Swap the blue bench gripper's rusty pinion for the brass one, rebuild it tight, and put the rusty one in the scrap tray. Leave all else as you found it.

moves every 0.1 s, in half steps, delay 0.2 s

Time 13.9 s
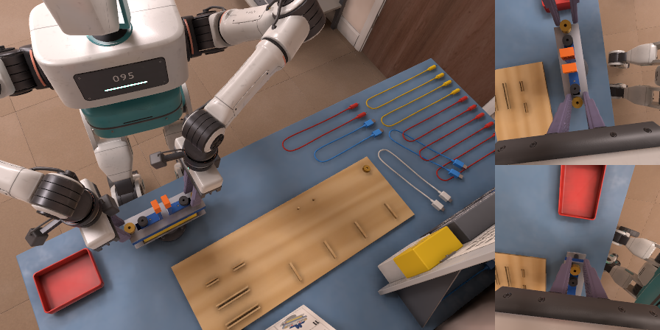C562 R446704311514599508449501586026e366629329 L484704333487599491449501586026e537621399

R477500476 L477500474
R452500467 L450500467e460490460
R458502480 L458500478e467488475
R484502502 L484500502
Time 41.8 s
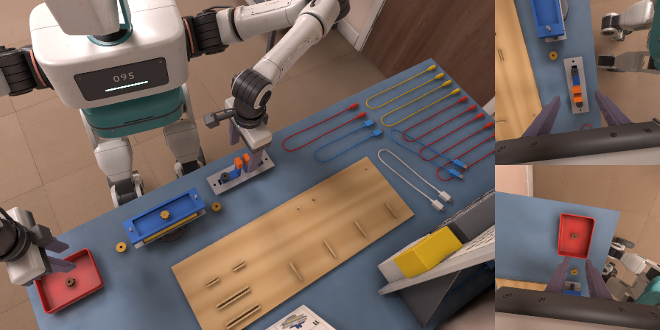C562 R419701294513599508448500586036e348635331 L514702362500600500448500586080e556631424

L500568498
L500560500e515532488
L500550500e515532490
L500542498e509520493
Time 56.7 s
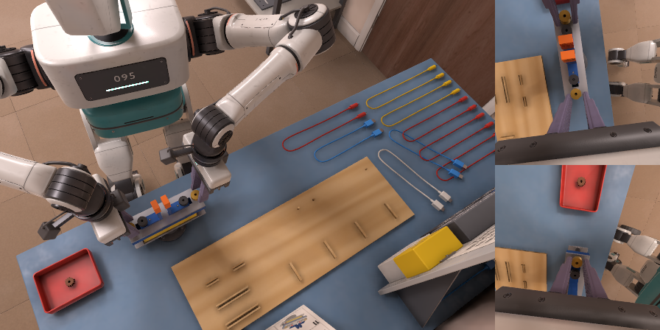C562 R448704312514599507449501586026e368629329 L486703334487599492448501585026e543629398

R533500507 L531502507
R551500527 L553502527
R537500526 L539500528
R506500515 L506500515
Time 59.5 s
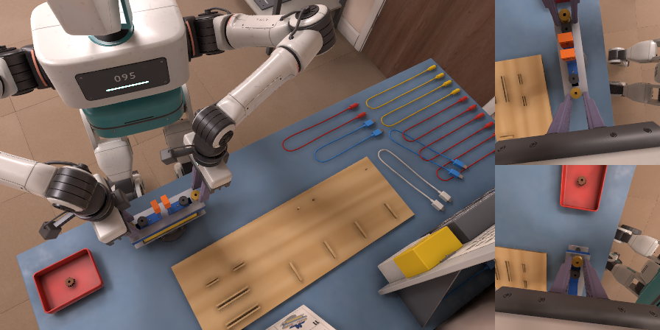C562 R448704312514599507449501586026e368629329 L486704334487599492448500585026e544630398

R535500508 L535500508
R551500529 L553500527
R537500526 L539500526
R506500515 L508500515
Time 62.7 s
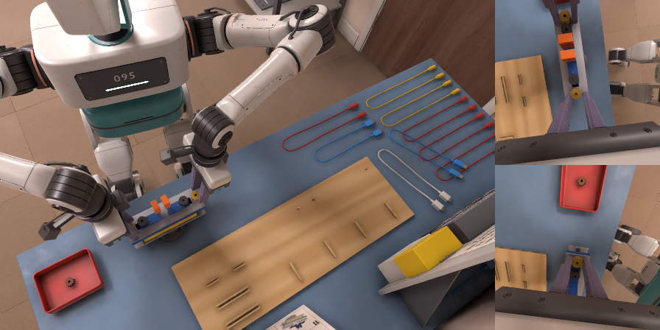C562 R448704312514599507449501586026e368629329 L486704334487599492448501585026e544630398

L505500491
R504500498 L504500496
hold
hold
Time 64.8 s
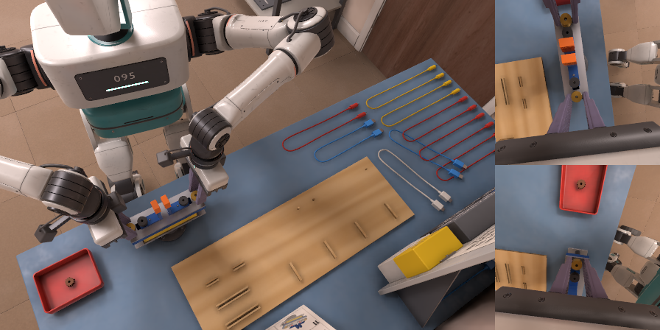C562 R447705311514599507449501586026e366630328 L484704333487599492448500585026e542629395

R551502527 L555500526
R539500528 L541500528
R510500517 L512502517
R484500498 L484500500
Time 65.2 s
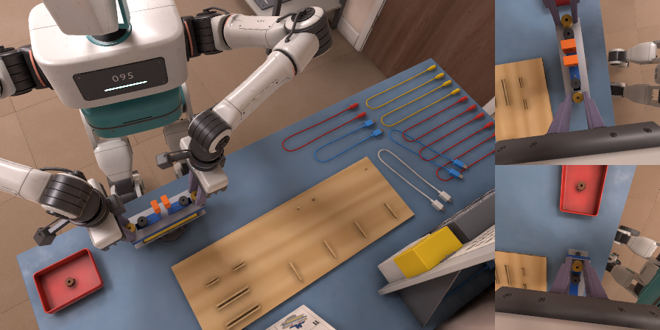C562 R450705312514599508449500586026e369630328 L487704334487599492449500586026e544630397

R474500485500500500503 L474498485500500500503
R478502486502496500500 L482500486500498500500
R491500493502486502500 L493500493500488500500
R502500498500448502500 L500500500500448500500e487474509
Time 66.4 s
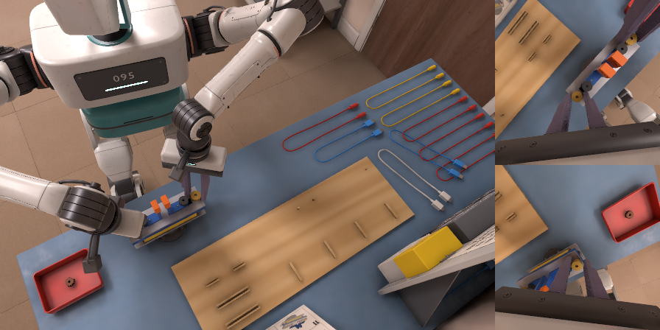C562 R449705311503599516401500515025e376637324 L485704334498599485401501514027e534618399

R498500502500580500500e471478513 L502500498500582500500
R498500502502592500500 L502500498500594502500
R498500502502590500500 L502500498500588502500e525538489
R498500500502556500500 L502500498500556500500
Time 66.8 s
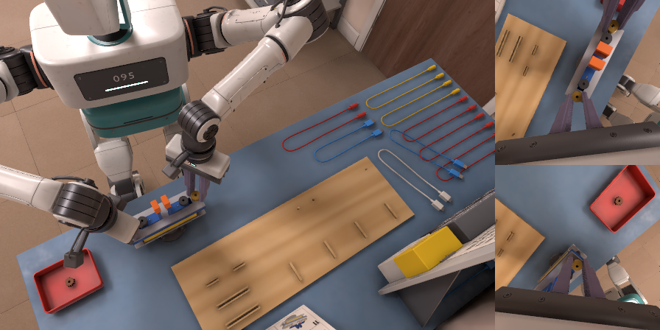C562 R449705311508599513413500549023e372634326 L486704334493599486413501549021e539623399

R498500500500520500500 L500500500500522498500
hold
hold
R498500500500542500500 L500500498500546500500
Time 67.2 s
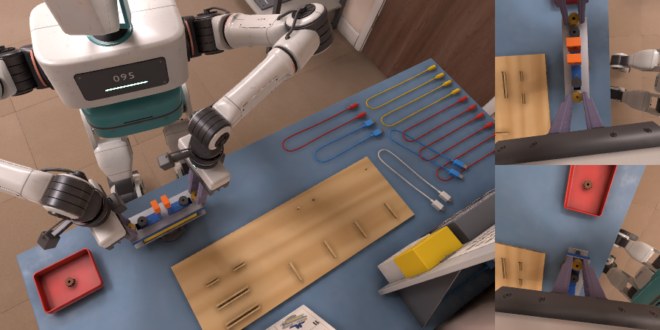C562 R448705312513599509441500581022e368631328 L486704334488599491440500580023e543629397

R498500502500578500500e490466523 L502500498500582500500
R498500502500556500500 L502500500500558500500
R500500502502522502500
hold
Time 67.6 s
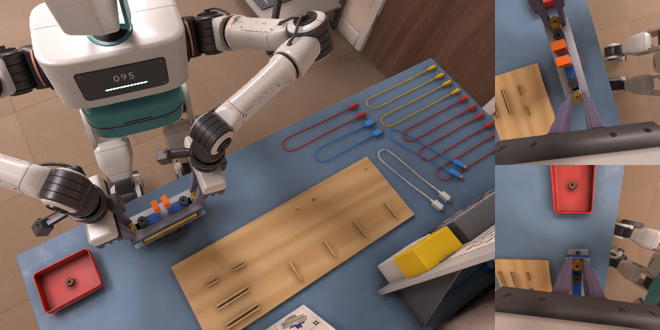C562 R448705312515599504467501594022e366628330 L486704334485599495469500595022e544632395

R500500500500504500500 L500500500
hold
hold
R500500502500530500500 L500500498500528500500
R500500502500556500500 L500500498500554500500
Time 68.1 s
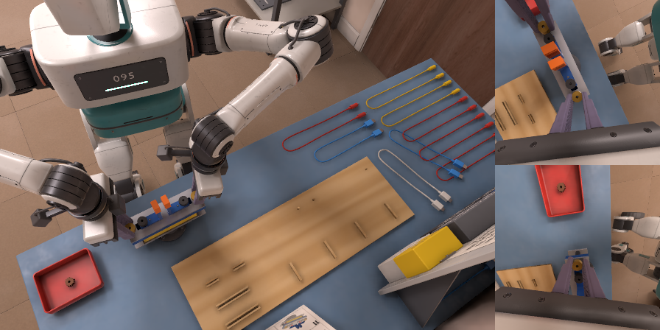C562 R448705312515599504475500597022e367626331 L486704334485599496476500597021e544633394

R498500502500564500500 L500500498500564500500e492512481
R498500502500560500510 L500500498500562500510
R500500502502538500506 L500500498500538500506
hold
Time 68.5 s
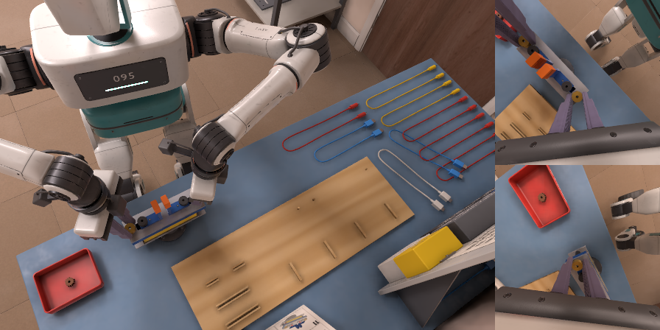C562 R448705312515599497513501599023e367623334 L486704333485599502513500599023e543636391

hold
R500498500 L500500500498502498500
hold
R500498500500496500500 L500498500500496500500
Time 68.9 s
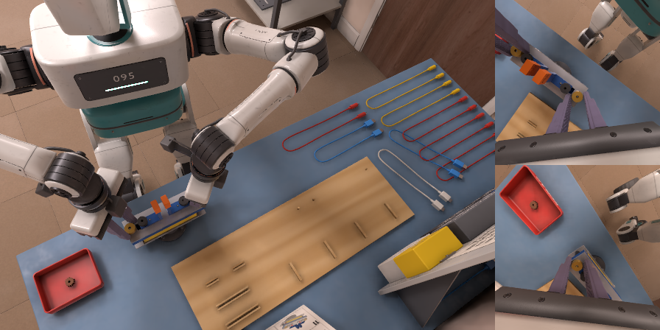C562 R448705313515599496524500597029e368621335 L486704333485599504524500597029e542637390

R500494498500478500500 L500494500500478500500
R500488498500460500503 L500488500500460500503
R500488500500456500500e495512490 L500486502500454500500
R500488498500458500500e497510492 L500488502500456502500
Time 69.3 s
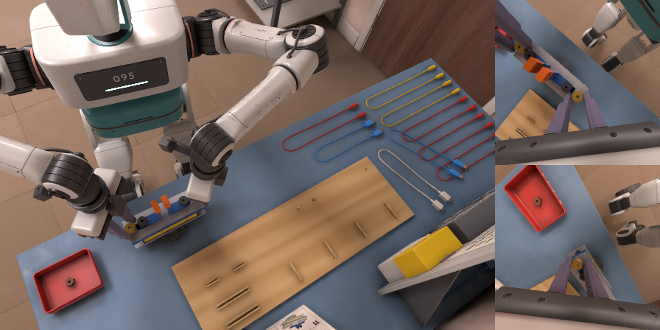C562 R448704312515599498513500599029e367622334 L486703333485599502513500599029e543636390

R504492502500464498500 L496492500500464502500
R506496501500468496500 L492496497500470504500
R511498505501464494500 L487498495499466506500
R515498506503460494500 L485498494497460506500
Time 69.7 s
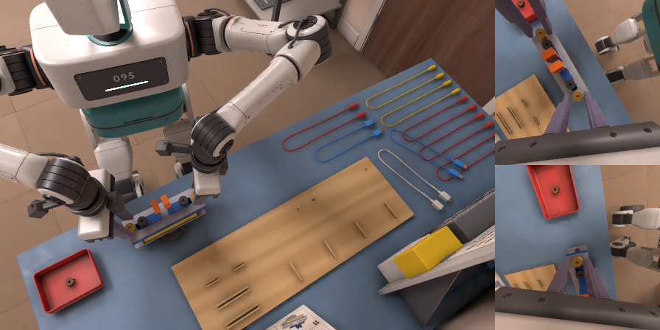C562 R449701313516599503482500598032e366625332 L486701333484599497482500598032e543633394

R517496508503458492500 L485496492495456509500e500484516
R515498508503456492500 L485496492495456509500e500482516
R515498508505456491500 L485496492495456509500e497484514
R515498508505456493500 L485498492495456509500
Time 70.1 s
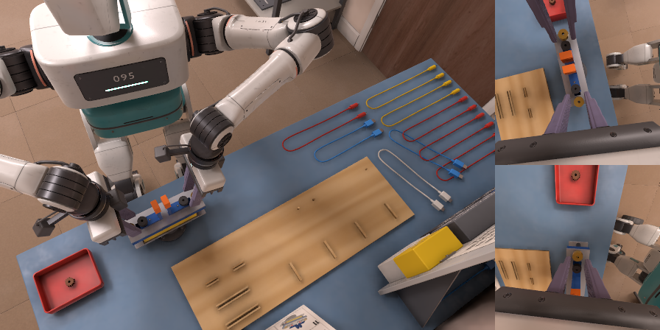C562 R452701314520597511452500588032e366629329 L482700332481597489452500588032e543631396

R515498508505458493500 L485498492495458507500
R513498509505462493497 L487498493494462505497
R507508505504474496500 L491508495496476502500
R502516502502488500500e510504497 L496516498498488502500
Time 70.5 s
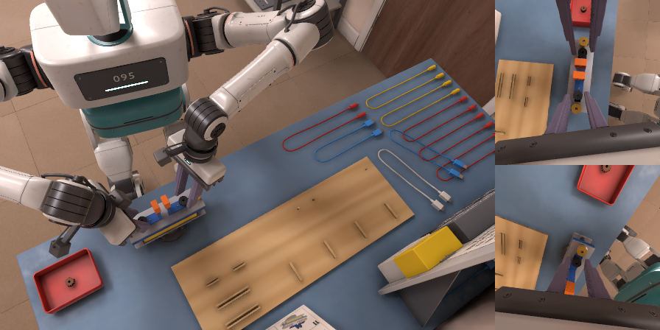C562 R455700316520596521426500567032e370635325 L479700330481596479426500567032e542627399

R502514500500496500500 L500514500
R502508500 L500508500
R500504500500500500500 L500502500500500500500
R500500500500500500483 L500500500500500500483
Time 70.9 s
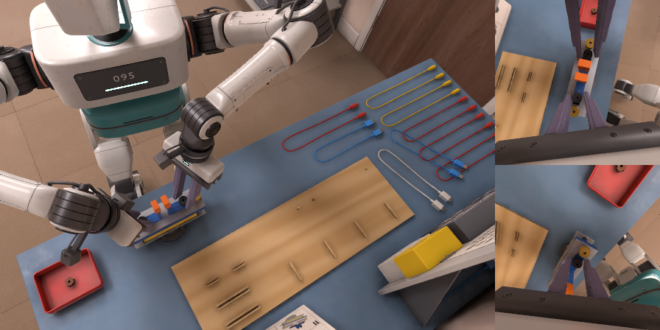C562 R456703316519595524420500560029e372637324 L478702329482595476420500560029e542626399

hold
hold
hold
R500500500500504500500 L500500500500504500500
R500500500500526500490 L500500500500526500490
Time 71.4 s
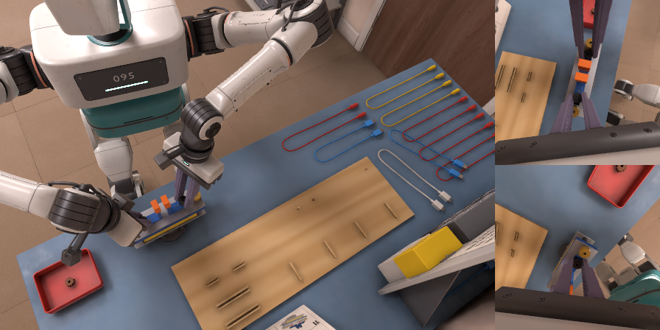C562 R456703316519595524420500560020e372637324 L478703329482595476420500560020e542626399

R500500500500550500500 L500500500500550500500
R500500500500562500500 L500500500500562500500
R500500500500564500500 L500500500500564500500e508528483
R500500500502562500500 L500500500500562500500
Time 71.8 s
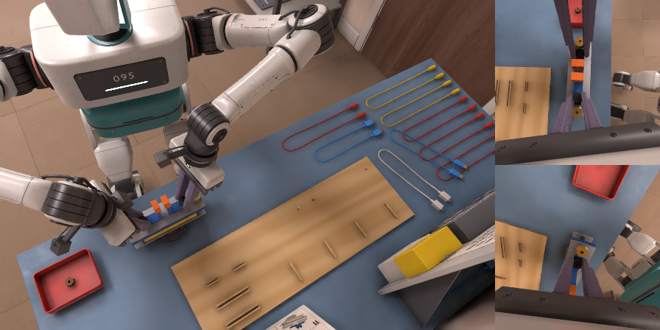C562 R456703316524595519438501579019e369635325 L478703329476595481438500579019e544630398

R500500500502560500500e486466524 L500500500500560500500
R500500500500546500500 L500500500500546500500
R500500500500528500500 L500500500498528500500
R500500500502514500500 L500500500498516500500
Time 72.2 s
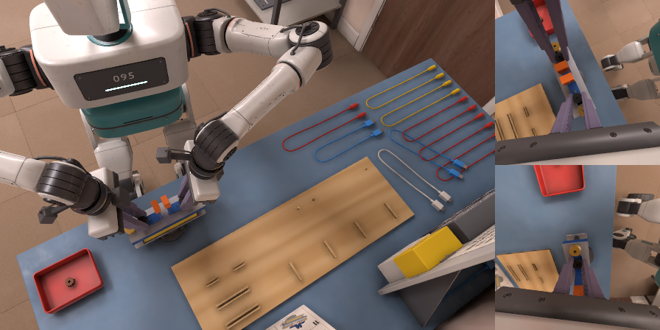C562 R456703316530595506479501598019e363629330 L478703329470595494478499598019e545636393

hold
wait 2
R500500500500502500500
R500500500500502500515 L500500500500500500515
hold
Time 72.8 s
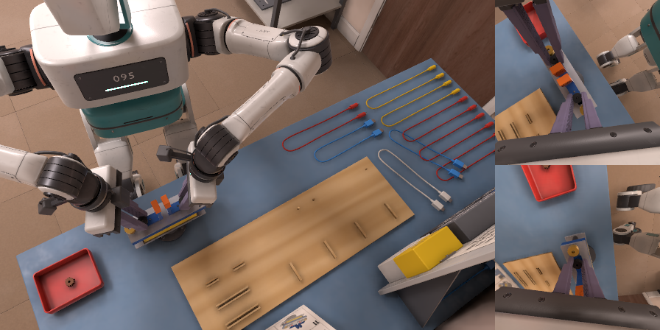C562 R456703316531595504487500599019e363627331 L478703329470595496487500599019e544637391

R500498500
hold
hold
hold
hold
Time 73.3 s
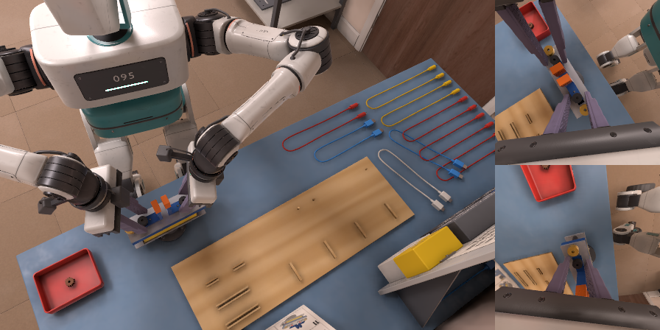C562 R456703316531595504487500599034e363627331 L478703329470595496487500599034e544637391

hold
R500488500 L500486500
R500462498 L500462502
R491448495500496502504 L507448505500498500504
R481450490500492504500 L517450510502492498500
R466452479499484506515 L536452520501484494515
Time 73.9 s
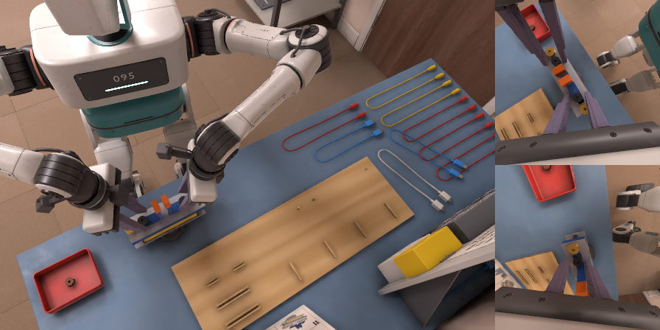C562 R456699316531595504488500599034e363626332 L478699329470595496487500599034e544636392

R447448469497474508500 L553448531503474490500e513468551
R432440461497466512529 L569440541505466487516e512464561
R421434452495462515500e497492506 L579432548505462485500
R425438454495466515507 L575436546505466487507
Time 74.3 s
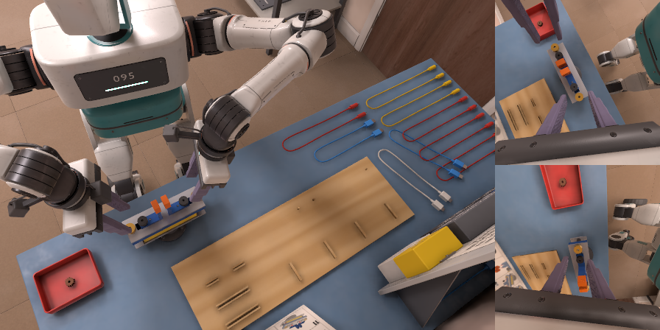C562 R448687312526596506475501597050e360625333 L486687334475596493475500597049e546631399

R440450466495472511500 L558450536505474489500
R463472478497482506500 L536470520505482493500
R485490488 L515488508504492496500
R498498496498498502500
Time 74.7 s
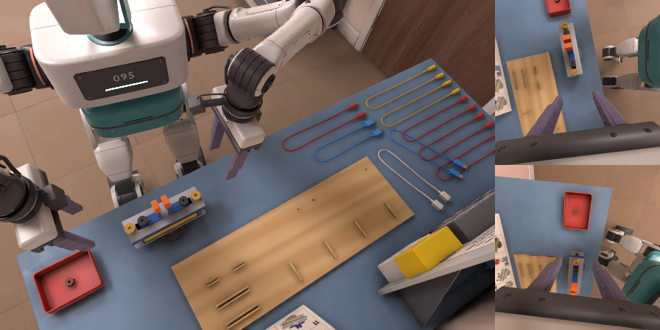C562 R433674303516598509451500587070e359624334 L502674344485598491452501587070e549626412

R500500500498500502500
hold
hold
hold
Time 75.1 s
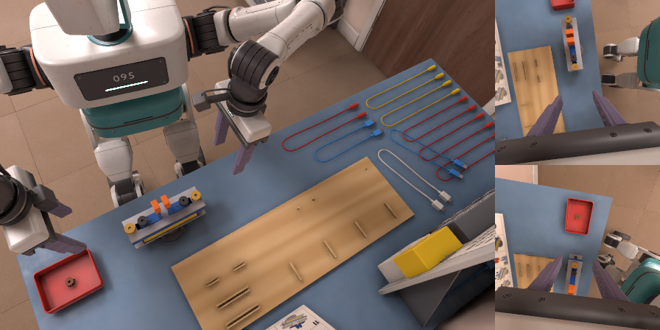C562 R431672301514599508448500586070e359624334 L503672345487599492448500586070e548625413

hold
hold
hold
hold
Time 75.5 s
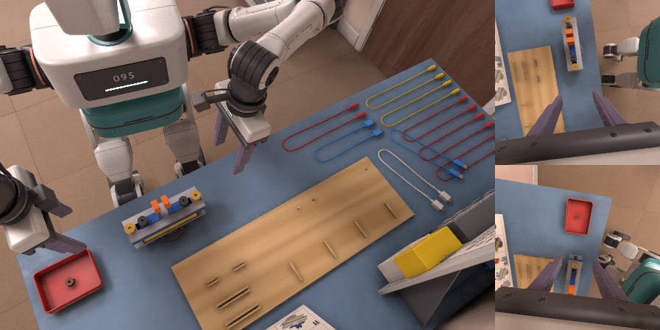C562 R431672301514599508448500586070e359624334 L503672345487599492448500586070e548625413

hold
hold
hold
hold
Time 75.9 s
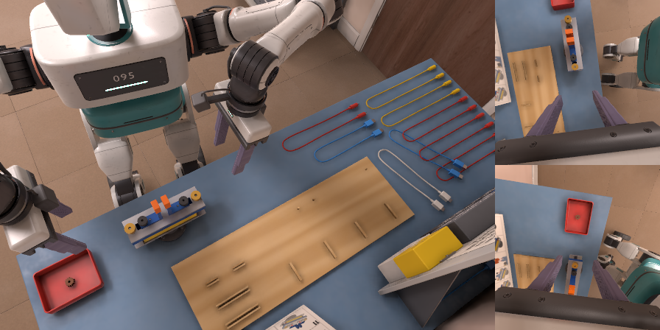C562 R431672301514599508448500586070e359624334 L503672345487599492449500586070e548625413

done
